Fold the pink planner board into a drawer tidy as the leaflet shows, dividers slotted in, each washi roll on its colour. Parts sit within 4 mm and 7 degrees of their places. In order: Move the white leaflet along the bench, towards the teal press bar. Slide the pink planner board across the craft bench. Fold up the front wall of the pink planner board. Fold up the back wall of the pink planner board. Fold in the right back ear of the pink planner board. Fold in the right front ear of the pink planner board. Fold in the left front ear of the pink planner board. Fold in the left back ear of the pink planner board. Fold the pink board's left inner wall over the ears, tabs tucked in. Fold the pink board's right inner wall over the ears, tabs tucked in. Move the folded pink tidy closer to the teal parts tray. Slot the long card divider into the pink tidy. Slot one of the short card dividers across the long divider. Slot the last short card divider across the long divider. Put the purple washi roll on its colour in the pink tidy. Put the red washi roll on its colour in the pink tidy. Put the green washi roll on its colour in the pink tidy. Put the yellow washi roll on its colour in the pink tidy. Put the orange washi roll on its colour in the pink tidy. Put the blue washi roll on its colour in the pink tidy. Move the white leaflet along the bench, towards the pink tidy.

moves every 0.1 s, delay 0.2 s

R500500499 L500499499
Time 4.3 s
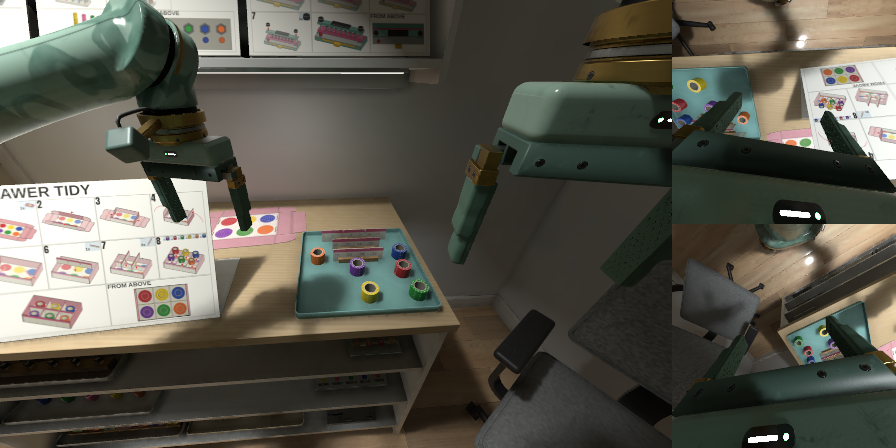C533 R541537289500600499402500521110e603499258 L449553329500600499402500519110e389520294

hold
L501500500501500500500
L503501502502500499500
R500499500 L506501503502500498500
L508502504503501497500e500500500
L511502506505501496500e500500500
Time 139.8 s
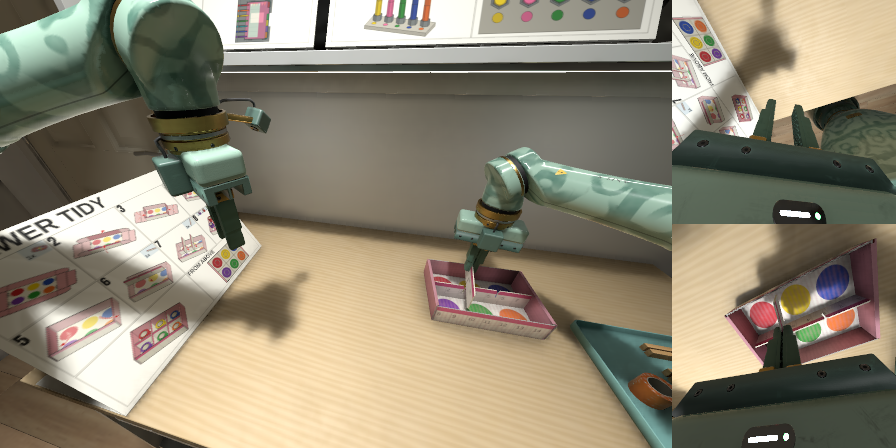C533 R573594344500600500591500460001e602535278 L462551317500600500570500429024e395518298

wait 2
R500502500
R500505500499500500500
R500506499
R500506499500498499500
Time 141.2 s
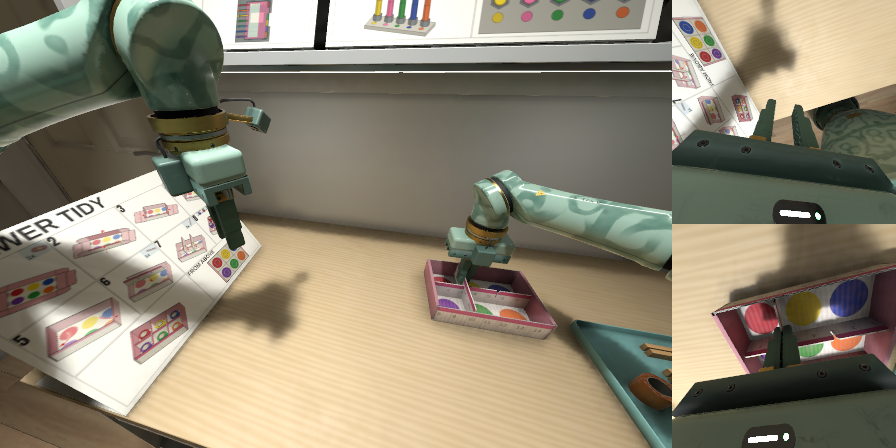C533 R572604345501600499598499480001e601541280 L462551317500600500570500429024e395518298

hold
hold
R500501500500500500515
hold
hold
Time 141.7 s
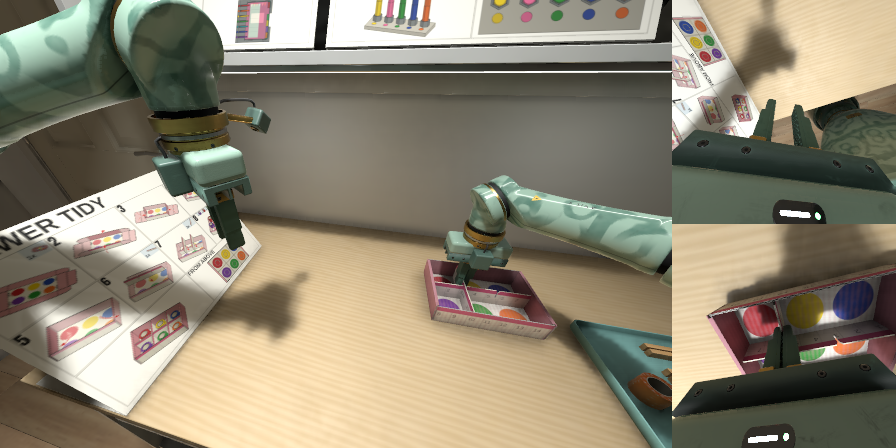C533 R572606345501600499598499480001e601542280 L462551317500600500570500429024e395518298

hold
R500497499
R500487499
R502475498
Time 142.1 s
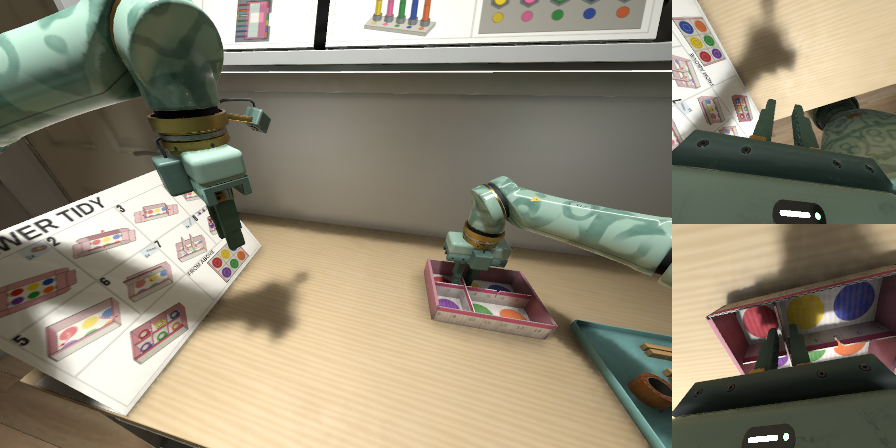C533 R572607345501600499598499480016e600542280 L462551317500600500570500429024e395518298

R508464491
R515461482500498500500
R523471473500490500500
R530484467500481500503
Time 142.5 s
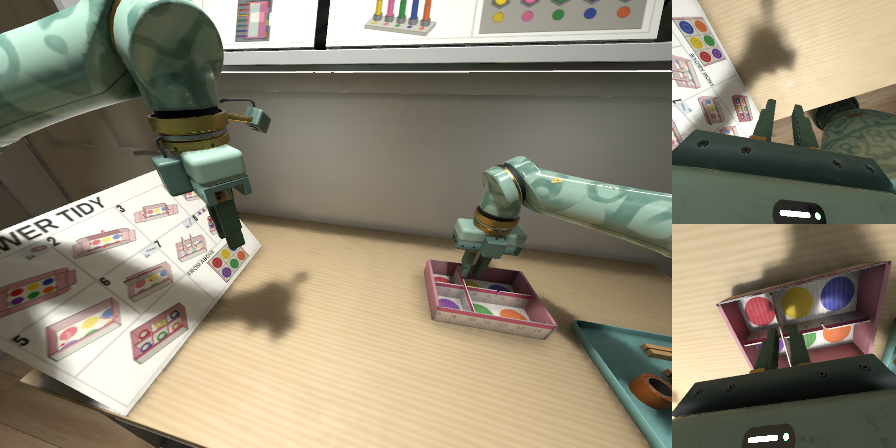C533 R575595343501600499598499480016e603536278 L462551317500600500570500429024e395518298

R533492464500475500500
R534496462499473500500
R533498462499472500500
R533499463499472500503
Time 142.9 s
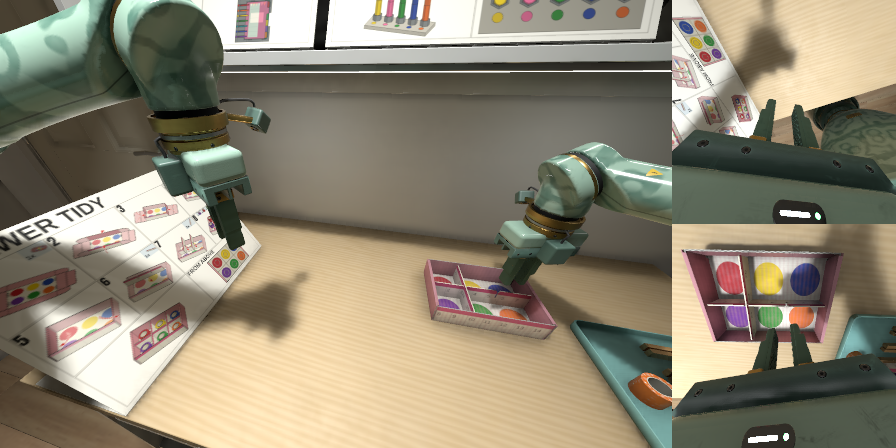C533 R587588329500600500600500509019e615531265 L462551317500600500570500429024e395518298

R534499463499472499500
R534499462499473499500
R533500462499473500500
R533500463499473500500
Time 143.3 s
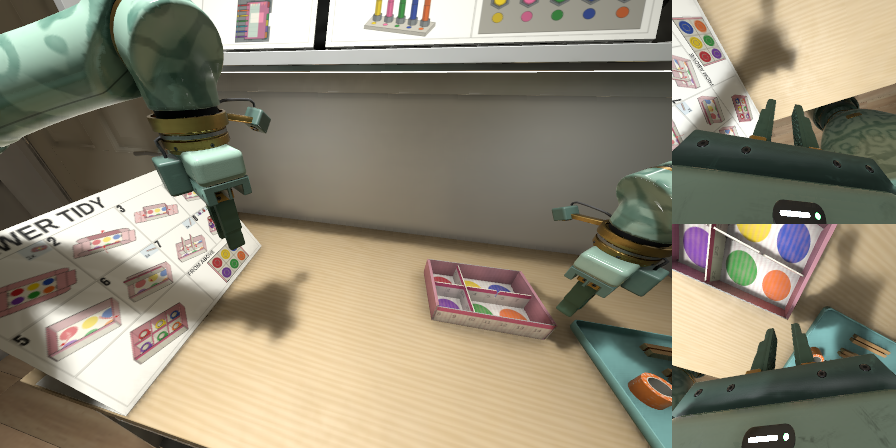C533 R600588315500600500590500544022e626531248 L462551317500600500570500429024e395518298

R534500462499472499500
R534501462499472499503
R534501462499472500500
R534501462499473500500
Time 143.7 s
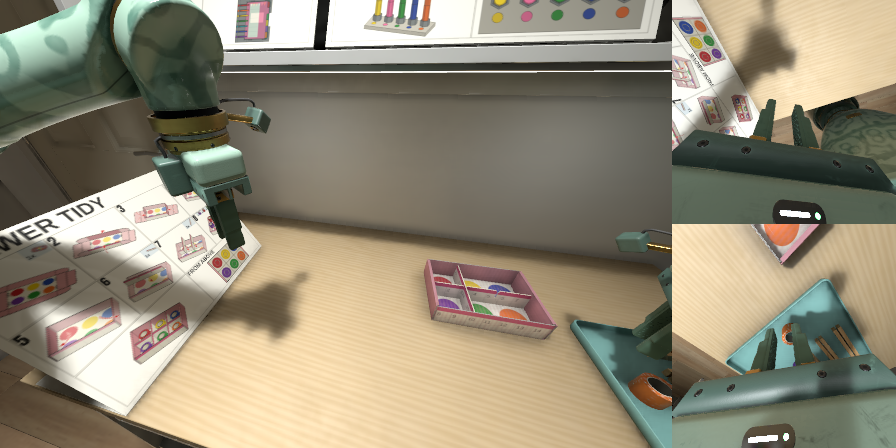C533 R616588297500600500561499579023e633534229 L462551317500600500570500429024e395518298

R533502463499477499500
R532502464499482499500
R528502467499490499500
R525502471
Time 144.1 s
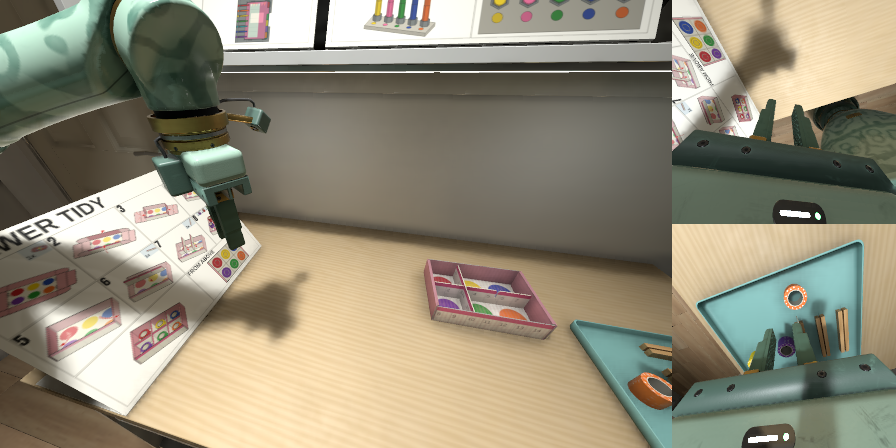C533 R630588282500600501528499596025e635542212 L462551317500600500570500429024e395518298

R521502476
R517502481499500500500
R510501489
hold
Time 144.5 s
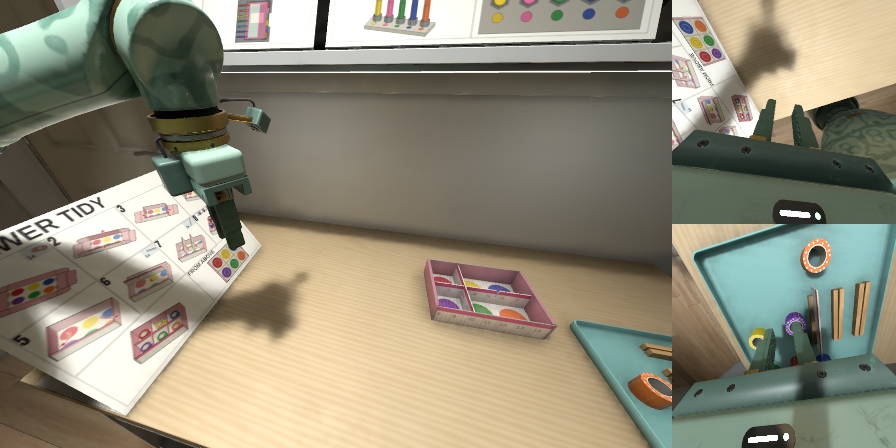C533 R639589271500600501523499597025e634549200 L462551317500600500570500429024e395518298

hold
R500499499
hold
hold
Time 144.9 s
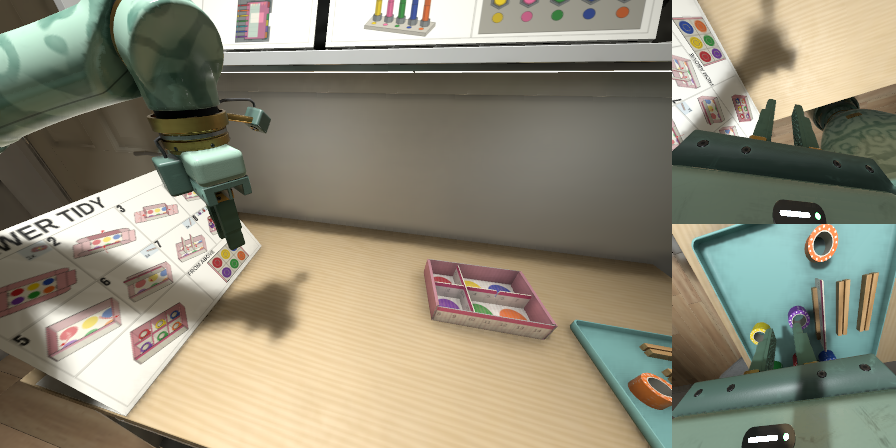C533 R641589269500600500522500597025e633550199 L462551317500600500570500429024e395518298

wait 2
R503506515500500500491
R506512530
R508516535500499500500
R507517531
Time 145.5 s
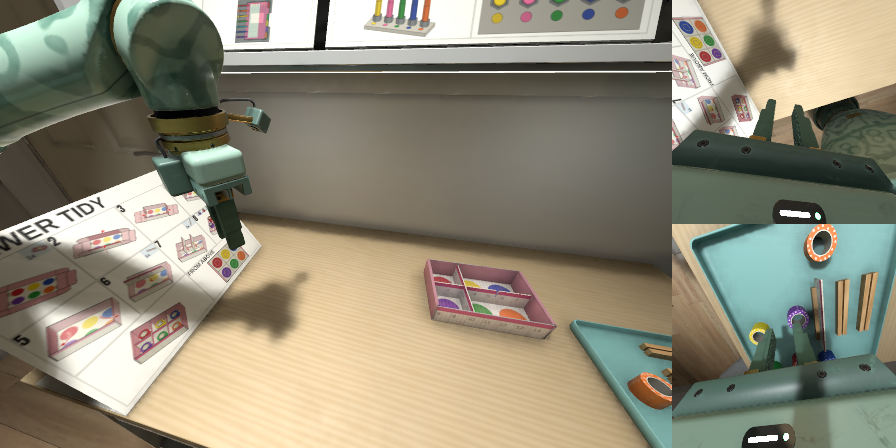C533 R642590269500600500523500597025e634549201 L462551317500600500570500429024e395518298

R505520522
R503523513
R501521506
R500517501
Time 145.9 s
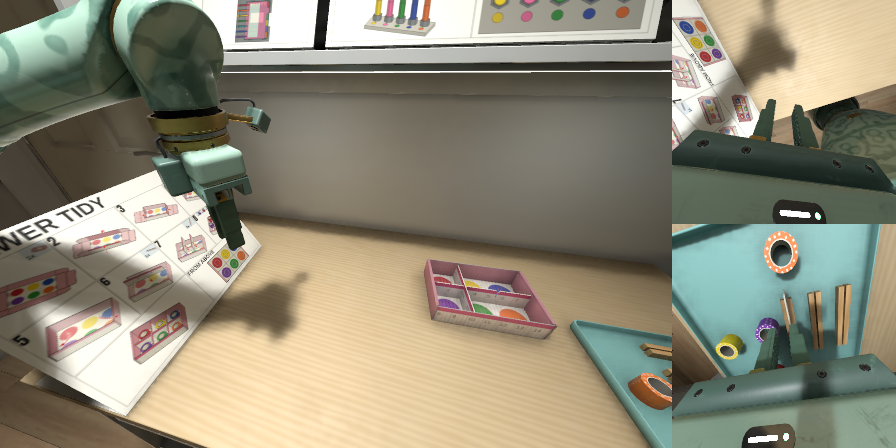C533 R645598284499600499522501598016e635543213 L462551317500600500570500429024e395518298

R500509499
hold
R500500500
R500500500500500500484
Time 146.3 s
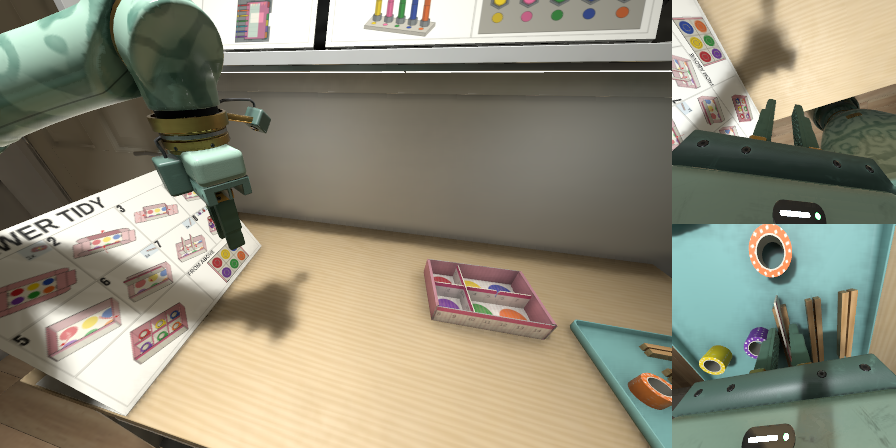C533 R645606285500600500522500598016e635543214 L462551317500600500570500429024e395518298

hold
hold
hold
hold
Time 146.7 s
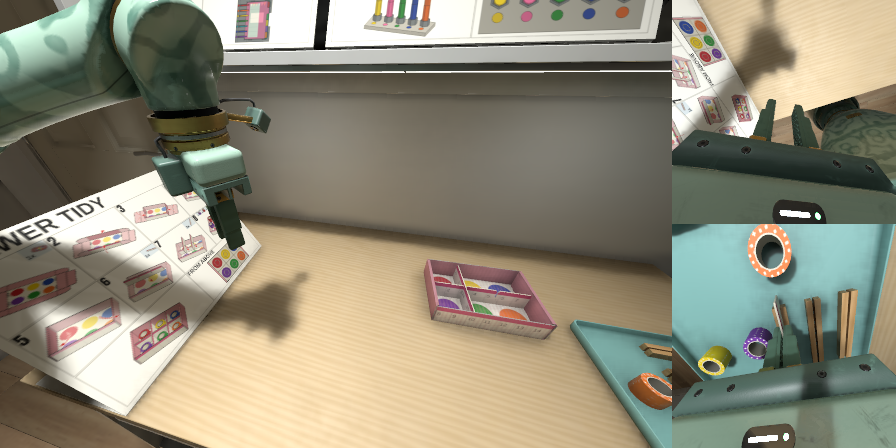C533 R645606285500600500522500598001e635543214 L462551317500600500570500429024e395518298

hold
R500479499500501500500
R499461499500504500500
R497460501500509500500
R495471504500515500500
